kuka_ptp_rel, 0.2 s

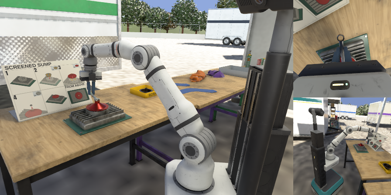R joints 34 36 61 1 82 23, 595 -357 120, 2 1 -100, -84 -53 -3, 12. Torso joints 302. Base. Camera 213 685 461, 7 -94 -32, -100 -8 3

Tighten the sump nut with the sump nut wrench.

PTP_REL {A1 0.54, A2 -0.79, A3 1.32, A4 -0.04, A5 -0.63, A6 2.90}
GRIP(0.2)
